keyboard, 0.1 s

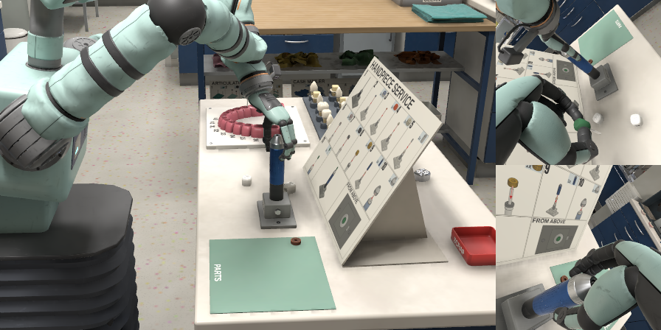R 56 503 1205, -1 100 0, 56 0 -83, 37, tips 12 15 104, 20 65 105, 6 64 105. L 2 458 1412, 0 100 0, -40 0 92, 4, tips 15 -27 90, 16 -48 92, 5 -38 54. Base. Camera 642, 0 40 91, 100 0 0

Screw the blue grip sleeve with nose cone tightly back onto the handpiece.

R> r1 L> x4
